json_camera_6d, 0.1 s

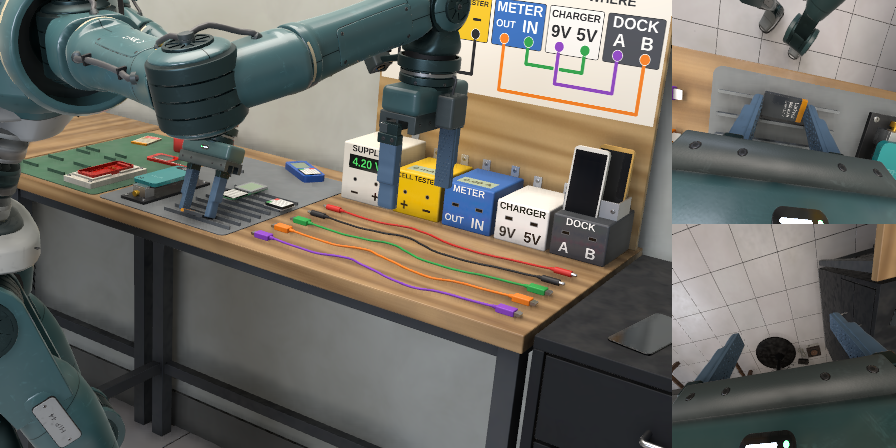R 93 -43 1173, -7 95 32, 59 -22 78, 110. L -245 -30 1821, -26 97 2, -80 -22 55, 51. Base. Camera 594, 6 -94 -32
{"right": {"position": [0.093, -0.043, 1.173], "rotation": [-0.802, -0.244, 0.545, 0.593, -0.218, 0.775], "gripper": 0.110}, "left": {"position": [-0.245, -0.030, 1.821], "rotation": [-0.538, -0.125, -0.833, -0.803, -0.224, 0.552], "gripper": 0.051}, "base": [0.000, 0.000, 0.000]}

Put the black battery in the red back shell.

{"right": {"position": [0.093, -0.043, 1.173], "rotation": [-0.802, -0.244, 0.545, 0.593, -0.218, 0.775], "gripper": 0.110}, "left": {"position": [-0.244, -0.031, 1.820], "rotation": [-0.558, -0.104, -0.823, -0.792, -0.228, 0.566], "gripper": 0.048}, "base": [0.000, 0.000, 0.000]}
